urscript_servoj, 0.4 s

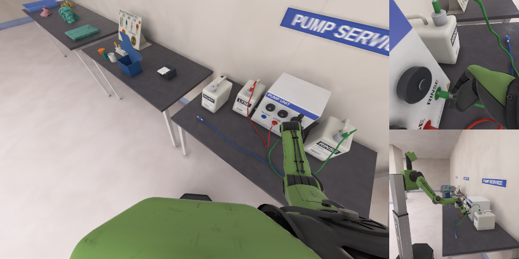R joints 20 30 63 -68 140, 556 -513 92, 68 -7 -73, -54 -72 -43, 10, tips 15 29 124, 15 64 126, 6 44 74, -10 40 66. Torso joints 837. Base. Head 4 58. Camera 119 4 777, 53 4 -85, 7 -100 0
servoj([0.3555, 0.5165, 1.1054, -1.1936, 2.4359])
rq_move(229)
set_thumb([0.015, 0.029, 0.124])
set_index([0.015, 0.064, 0.126])
set_middle([0.006, 0.044, 0.074])
set_ring([-0.010, 0.040, 0.066])
set_torso([0.837])
set_base([0.000, 0.000, 0.0000])
set_head([0.0705, 1.0105])

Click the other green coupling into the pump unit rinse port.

rq_move(252)
set_thumb([0.015, 0.035, 0.124])
set_index([0.016, 0.058, 0.126])
set_middle([0.006, 0.043, 0.074])
set_base([0.000, 0.000, -0.0002])
